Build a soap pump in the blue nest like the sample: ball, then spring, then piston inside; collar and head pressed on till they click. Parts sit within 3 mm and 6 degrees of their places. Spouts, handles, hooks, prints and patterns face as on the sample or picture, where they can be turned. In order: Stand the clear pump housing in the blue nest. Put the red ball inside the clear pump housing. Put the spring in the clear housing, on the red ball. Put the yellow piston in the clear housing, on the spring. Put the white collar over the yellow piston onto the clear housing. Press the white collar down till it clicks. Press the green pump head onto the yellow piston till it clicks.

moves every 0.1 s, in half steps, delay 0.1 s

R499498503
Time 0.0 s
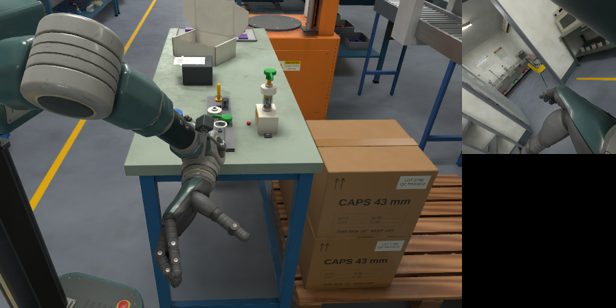C534 R494606341555523420417504444096t515488623i521606624m504606625r487607622l472604602e455539351

Rm500498500
Ri498500500m500481499r500489501l500498501
Ri496500500m500456485r500458494l502476507
Ri495500500m502444462r502436467l506446496
Rm502457456r503448447l507438468
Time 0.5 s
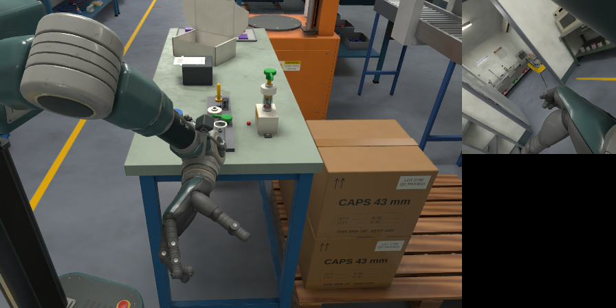C534 R494606341555523420417504444087t515488623i518605624m504574618r487579621l473590608e455539351

Ri498500500m502481468r502475456l504461454
Rl502488462
Rm500499494
Rm500500495r500501495l501500494
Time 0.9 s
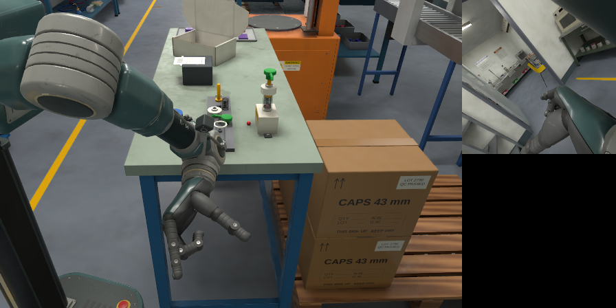C534 R494606341555523420417504444072t515488623i516605624m506544579r490539571l478539563e455539351

R499500503l500500498
R499500504501500496500
R499502509503500490500
R500504513505500485500
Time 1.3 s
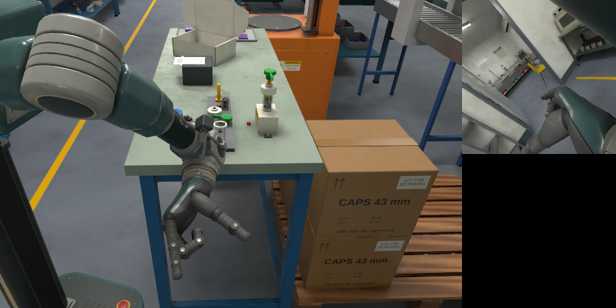C534 R494606341555522420417506444072t515488623i516605624m506544574r490540567l478539560e455539351

R502508516506500481500e500512494
R503510520508502476500e502520493
R504510524513502470500e501520491
R506510528514504463500e501522491
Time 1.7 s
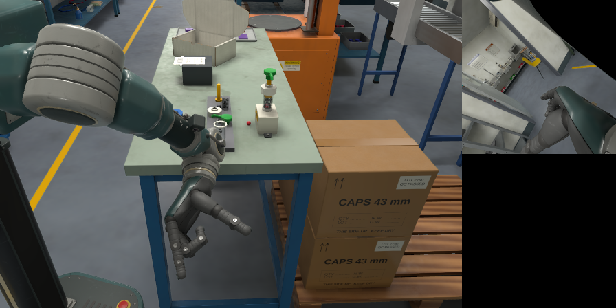C534 R495608345558518421419522446072t515488623i516605624m506544574r490540567l478539560e455542350

R505512530517506458500e500526489
R505514530519508453500e500528489
R503514533522510449500e497524486
R504514535525514444500e496528484
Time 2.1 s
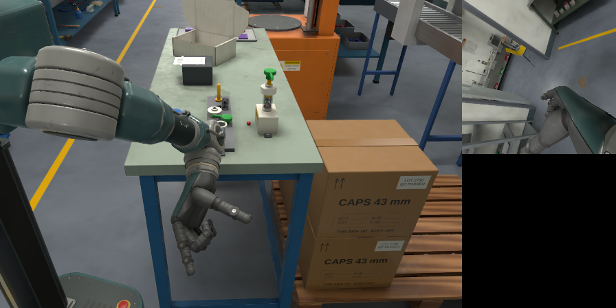C534 R496611350559510420428552454072t515488623i516605624m506544574r490540567l478539560e455546348

R505512537528518441500e495532481
R505512537531522438500e496534482
R505512537534528435500e496538482
R504512535536532434500e493538481
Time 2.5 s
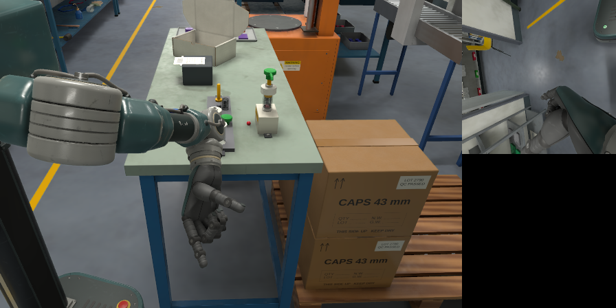C534 R497613357550504413453585477072t515488623i516605624m506544574r490540567l478539560e454552345

R505510532537538431500
R505510532539542431500e488542479
R508504529543548429500e489540481
R510508526545554431500e486544479
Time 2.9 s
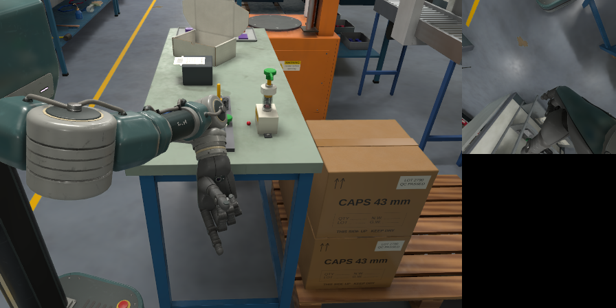C534 R497616363527510404499599510072t515488623i516605624m506544574r490540567l478539560e453560341

R515506524545558431500e487542481
R518500521546562432500e485540482
R519500517546564434500e482542481
R521496511547568436500e481542482
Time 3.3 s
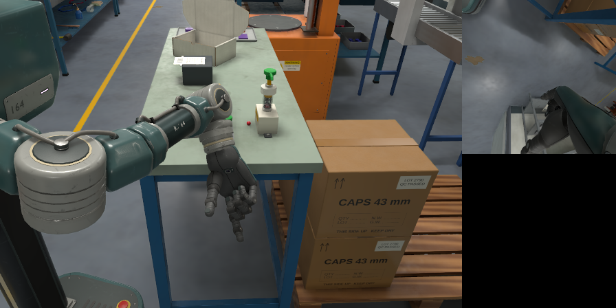C534 R500618368497536407554579529072t515488623i516605624m506544574r490540567l478539560e450569337

R525494506548570438500e478542480
R530490500547572441500e479540484
R531488493547572443500
R533484486546572445500
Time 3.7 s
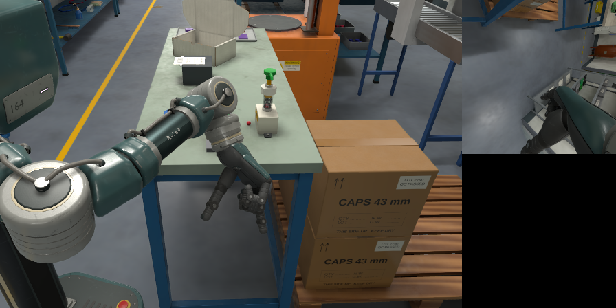C534 R505618369478571433591539511072t515488623i516605624m506544574r490540567l478539560e445577333

R533480480545572448500
R533478473544570450500
R532476465541568453500
R530476459539566456500
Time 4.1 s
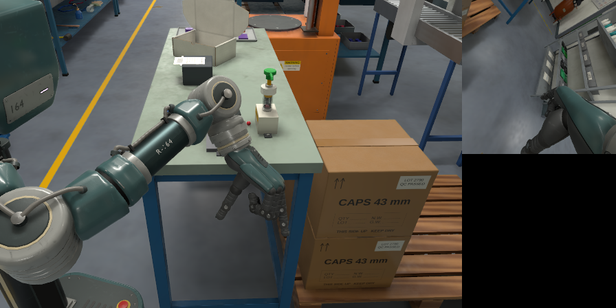C534 R512615366485594470595506470072t515488623i516605624m506544574r490540567l478539560e440584329

R527476456536564457500
R524476453533560461500
R519476453531556463500
R516478450528552466500
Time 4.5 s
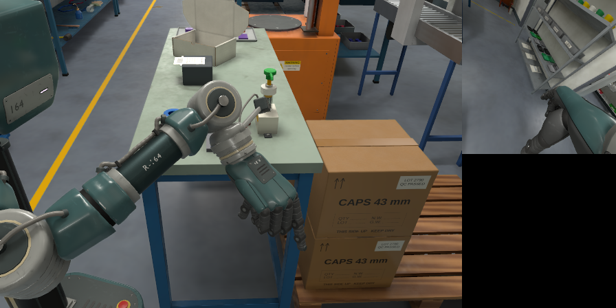C534 R519610357507600498572494431072t515488623i516605624m506544574r490540567l478539560e436589326

R512480451525546470500
R509480454522540473500
R507482459519536476500
R504486464516532479500
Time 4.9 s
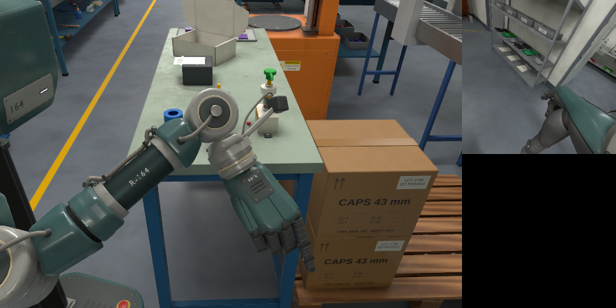C534 R522606347529595511546496411072t515488623i516605624m506544574r490540567l478539560e432593325

R502488470511526483500
R500490477508520487500
R499492485507512489500
R500496494504506494500
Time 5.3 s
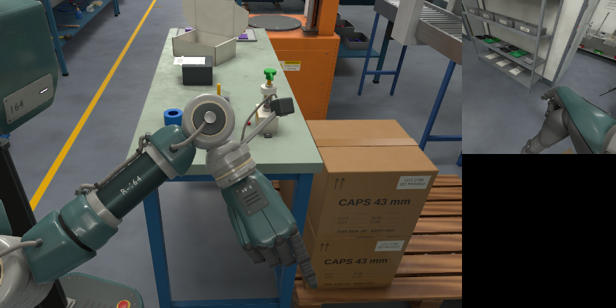C534 R524603341542590512529500404072t515488623i516605624m506544574r490540567l478539560e429596324

hold
R499498503
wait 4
R497498503
hold
R497498503
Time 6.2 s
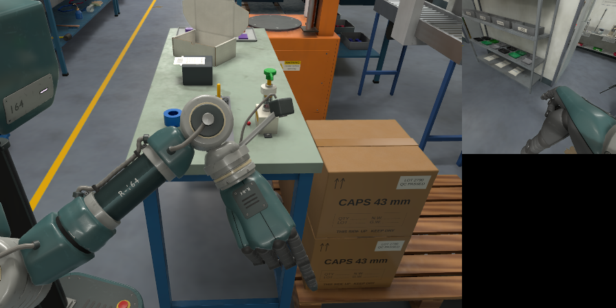C534 R524603341543589513528500404072t515488623i516605624m506544574r490540567l478539560e429596324

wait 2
B498502501
B494508506
B487518513
B480528520
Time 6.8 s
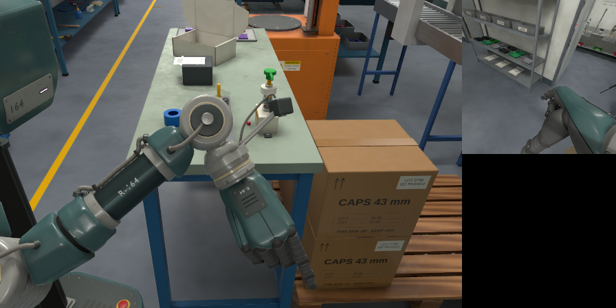C534 R524603342543589513528501404072t515488623i516605624m506544574r490540567l478539560e429596325

B473536525
B467543530
B462548534
B459552537
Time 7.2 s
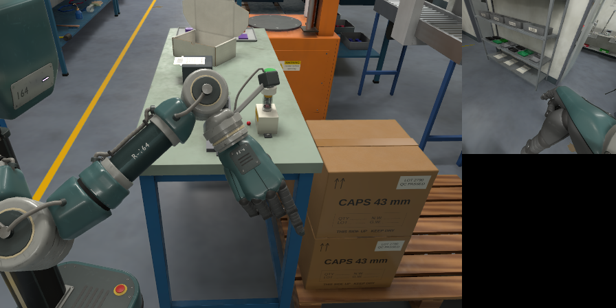C534 R522603369542589516535500406072t515488623i516605624m506544574r490540567l478539560e429596345

B457554539
B457555540
B458554539
B460551537
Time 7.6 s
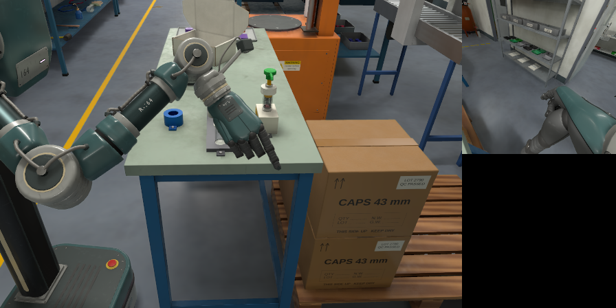C534 R516603412540589520545500411072t515488623i516605624m506544574r490540567l478539560e426596378

B463547534
B468542530
B474535525
B480527519
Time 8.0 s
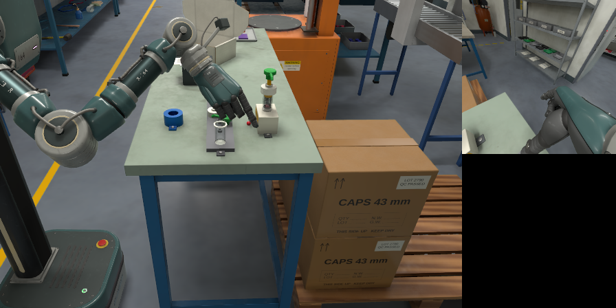C534 R507603450538589524554500416072t515488623i516605624m506544574r490540567l478539560e420596406

B486517513
B494508506
hold
hold
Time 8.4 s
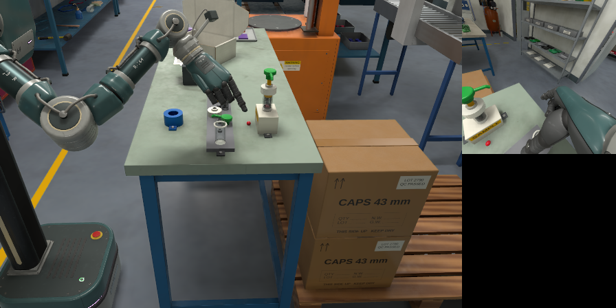C534 R501603465537589526557500418072t515488623i516605624m506544574r490540567l478539560e417596418

hold
hold
hold
hold
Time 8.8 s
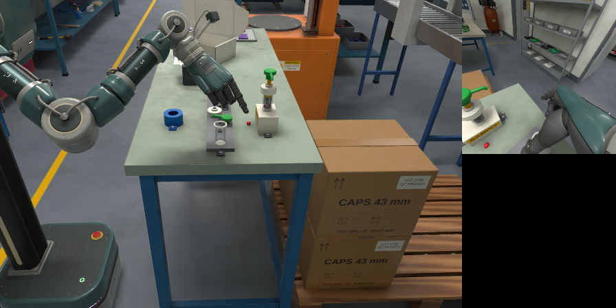C534 R502603464537589526557500418072t515488623i516605624m506544574r490540567l478539560e418596418

hold
hold
R492502503t500504501i500496501
R484508504t500510501i499491501
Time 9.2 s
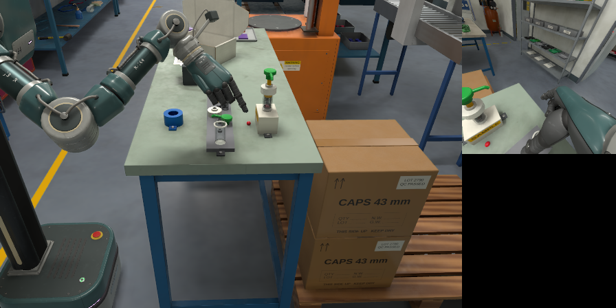C534 R502603464537589526557500418072t515488623i516605624m506544574r490540567l478539560e418596418

R469522503t500511501i500489501
R461538503t500513500i500487500
R465560502t500512500i500487500
R475576503t500513500i500487500
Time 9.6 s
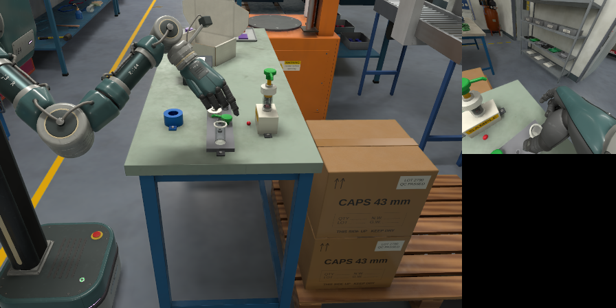C534 R497607465537589526557500418054t515500624i515593625m506544574r490540567l478539560e414600416

R488570502t500506500i500495500r500500499
R495554504t501516499i501485499m500500498r500500497l501500498e483516493
R499534503t500503500i500497500m501500500r500500499l501500500
R498522501t500509499i500490499m500500499l500500499
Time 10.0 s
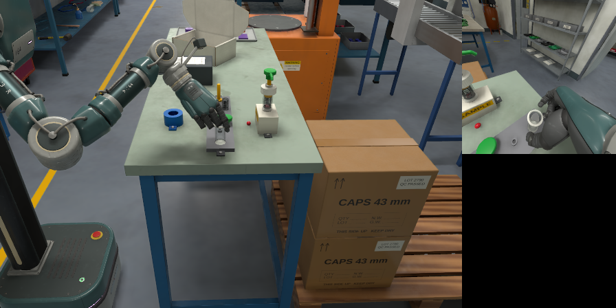C534 R494621465537589526557500418035t515512624i515580625m506544574r490540566l479539559e409606414

R498510501t499497500i499504500m500500501r500500501l500500501
R498506501
hold
Ri500502501
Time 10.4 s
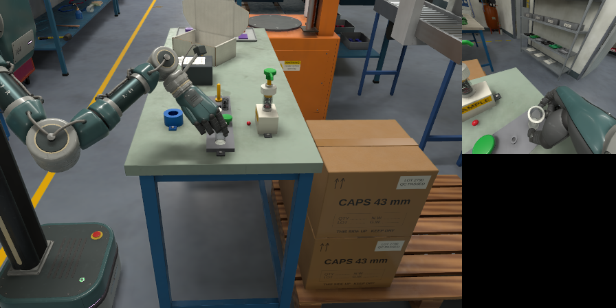C534 R494625465537589526557500418029t515516624i515577625m506544574r490540566l479539559e408607414

hold
hold
R501496502t500506501i500495500
R503494501
Rt500505500i500494500
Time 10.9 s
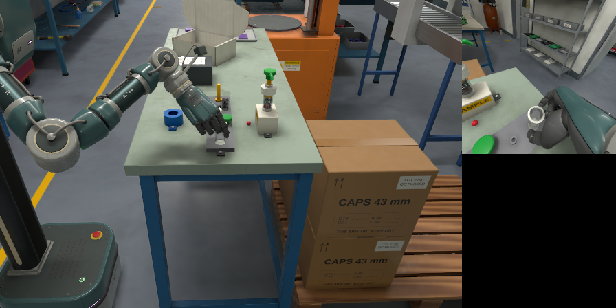C534 R494625465537589526557500418028t515517624i515577626m506544574r490540566l479539560e408606414

Rt500505500i500494500
Rt500505500i500494500
Rt500504500i500494500
Rt500505500i500494500
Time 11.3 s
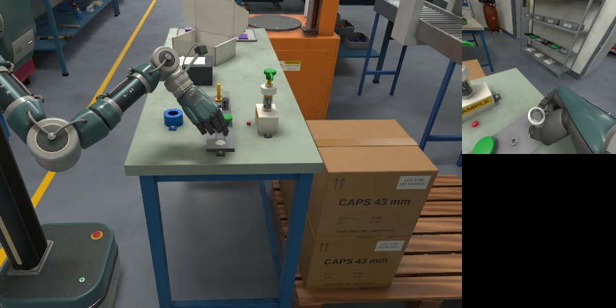C534 R495624465537589526557500418018t515523625i515570626m506544574r490540566l479539560e408606414

Rt500505500i500494500
Rt500505500i500493500
Rt500504499i500495499
Rt500509497i501490497m500500498r500500498l500500498
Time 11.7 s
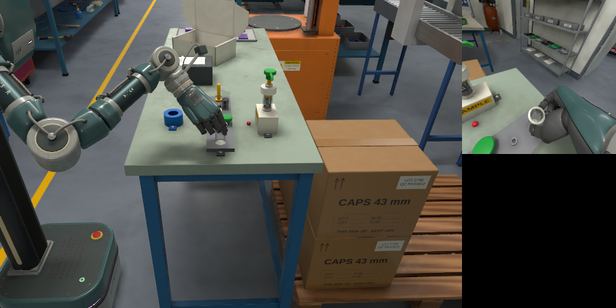C534 R495624465537589526557500418014t515526625i515566626m506544574r490540566l479539560e408606414

R498498501t501515496i502486495m500500497r500500497l501500497
R498490501i502486495
R495480504t502517496i503485496m500500497r500500497l501501497
R481468518500496500500m500500497r500500497
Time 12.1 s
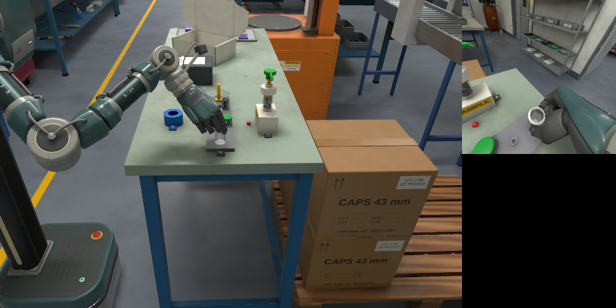C534 R495623464537589526557500418013t515526625i515564625m506544572r490540563l479539557e408606414

R461460533500492500500m500500497l500500498
R442462551500488500500m500500497r500500497l500500498
R427468563500484500500
R421478569500480500500i501484495m500500497r500501497l500501498e500506506
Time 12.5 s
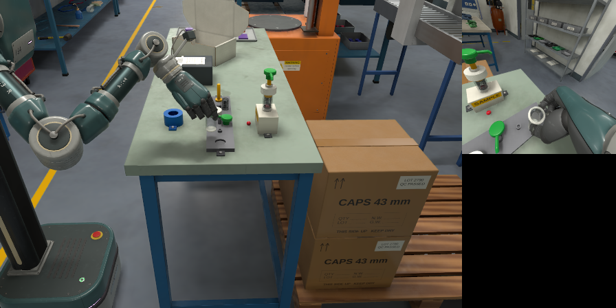C534 R486616472535589528562500422012t515527625i516565626m506544568r490540560l479540554e409606415

R419482570500478500500
R419488570498478501500t502515496m500500497r500501498l500501498
R421494569498478501500
R431498561500482500500
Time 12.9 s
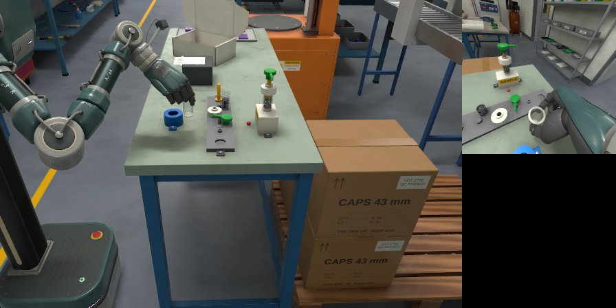C534 R469613486531589533573500432012t515527625i515565626m506544565r490541557l478541552e409608418

R443504548500488500500m500501498r500501499l500501499
R463508533e500508513
R478510521501496502500
R489508510t501515496r499502499
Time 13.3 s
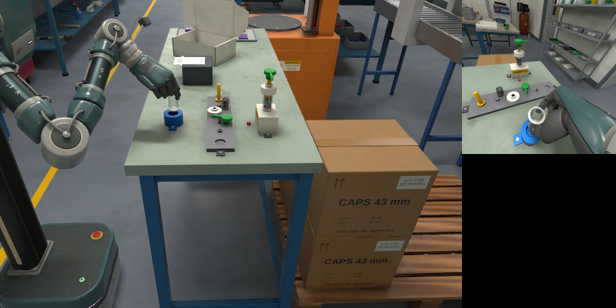C534 R459614495529589535578500437013t515527625i515565626m506545563r490542556l478542551e409611422

R493508505
hold
hold
hold
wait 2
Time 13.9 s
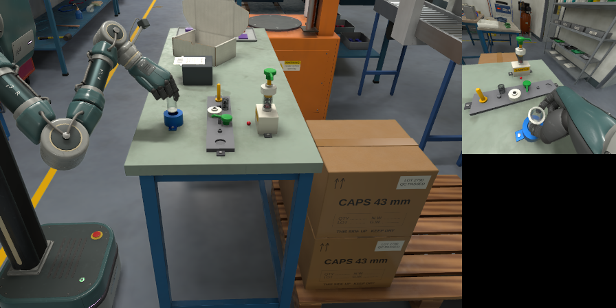C534 R458615495527589536579501438013t515527625i515565626m506545562r490543556l478542551e409611423

R501498502
hold
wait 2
R498502501
R500504500
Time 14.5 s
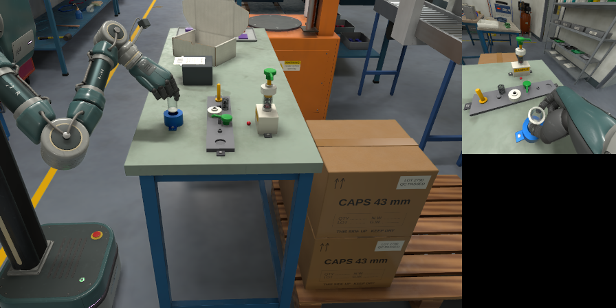C534 R459615495527589536579501438013t515527625i515565626m506545562r490543556l478542551e409611423

R500508500
R499508503
R499510503
R499510503
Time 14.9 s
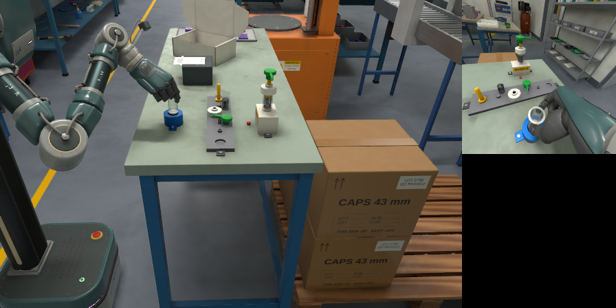C534 R459617495527589536579500438013t515527625i515565626m506545562r490543556l478542551e408612422

R498510501t500515496
R498510501
R498512501
R498510501
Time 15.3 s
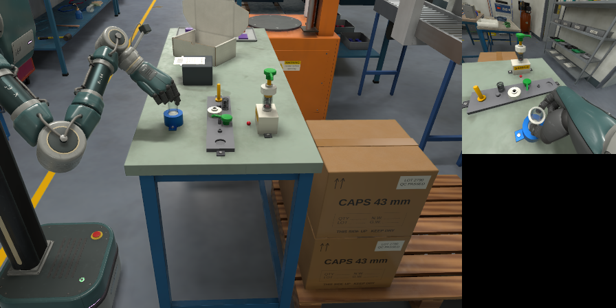C534 R459619495527589536579501438013t515527625i515565626m506545562r490543556l478542551e407612422

R498508501499500498500
R498510501
R499510503
R499510503
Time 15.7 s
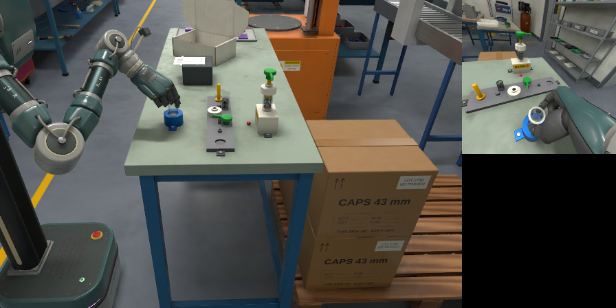C534 R459621495528589536579500438013t515527625i515565626m506545562r490543556l478542551e406613421

R499508503
hold
hold
hold
Rt500508498i501492498
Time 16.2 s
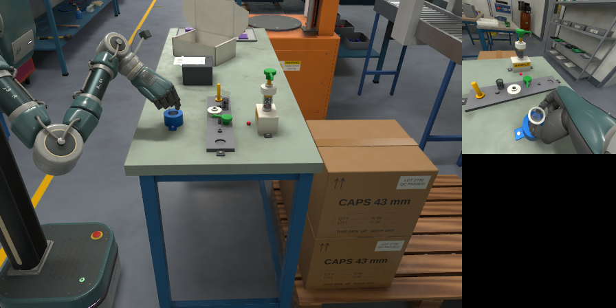C534 R459622495528589536579500438013t515527625i515565626m506545562r490543556l478542551e405614421

Rt501500500i500499500
Rt500499500i500501500
Rt500499500i500502500
Rt500499500i500502500
Rt500498500i500503500
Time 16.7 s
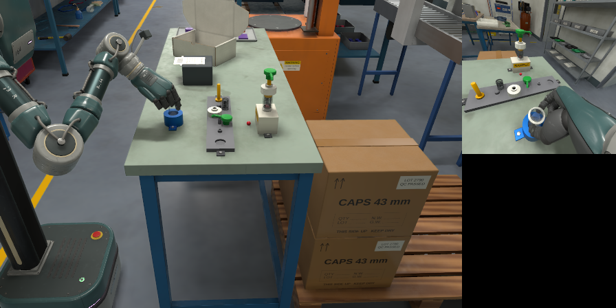C534 R459622495528589536579500438016t515524625i515567626m506545562r490543556l478542551e405614421

Rt500492500i500508500m500499504r500498504l501498503
Rt500489499i500511499m500499506r500499503l500499503
Rt500493499m500500507r500498507l501497504
Rt500497500m500500506r500500504l501499505
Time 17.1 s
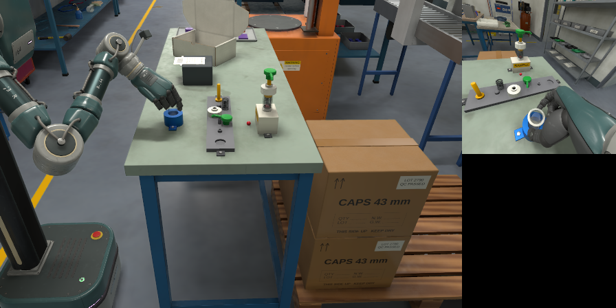C534 R459622495528589536579500438029t515516624i515575625m506544567r490542559l478541553e405614421

Rm500500506r500500504l500500503
Rr500500502l500500503
R498494501r500500502
R498482501l501499502
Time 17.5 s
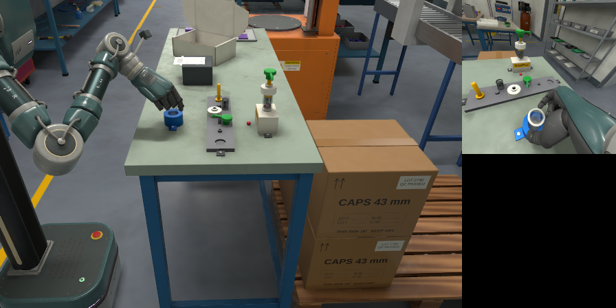C534 R459622495528589536579500438031t515515625i515578625m506544573r490541563l478540558e405614421

R505460502498502501500r500500502e525480510
R518436502499506503500r500499501l501500501
R545432501498514505500
R575450501496520506500r500499501
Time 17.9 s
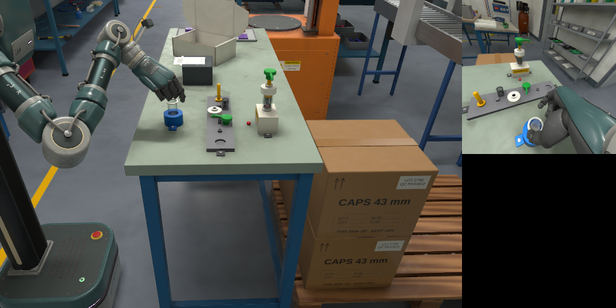C534 R462613495528590534577501436031t515515625i515578625m506544574r490541565l479539559e410610423

R596476501495526508500
R603496501495528508500e544462550
R602508499495530508500
R602516499494530506500
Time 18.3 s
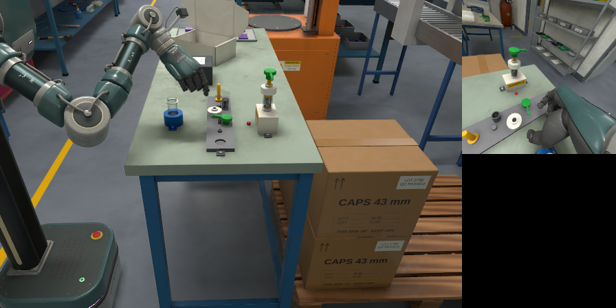C534 R482609495528593526564502423031t515515625i515578625m506544574r490540566l479539559e419603434

R602524499494530506500e538448552
R600532500494528506500e537442555
R591534499494524506500
R575536501496518506500
